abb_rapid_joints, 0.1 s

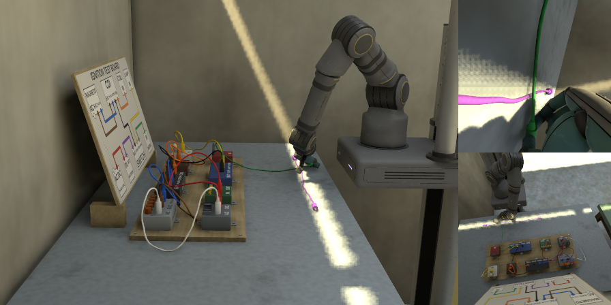R joints -52 47 -32 134 -31 48 91, 247 -87 8, -66 -41 -63, 52 -85 0, 3, tips 15 27 91, 16 48 92, 5 38 53. Torso joints 520. Base. Camera 505 1514 470, 1 -97 -26, -100 -1 1
MoveAbsJ [-52.0,46.6,-32.3,134.3,-31.5,48.0,91.1], vmax, fine, tool0;
g_MoveTo 3.3;
Set_thumb [14.8,26.9,90.6];
Set_index [15.6,47.8,91.9];
Set_middle [5.2,37.8,53.0];
Set_torso [519.7];
Set_base [0.0,0.0,0.0];

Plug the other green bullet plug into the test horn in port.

MoveAbsJ [-52.8,43.8,-33.5,135.4,-32.1,49.5,90.4], vmax, fine, tool0;
g_MoveTo 0.0;
Set_thumb [16.7,42.0,82.9];
Set_index [18.8,33.3,83.3];
Set_middle [5.2,37.4,53.3];
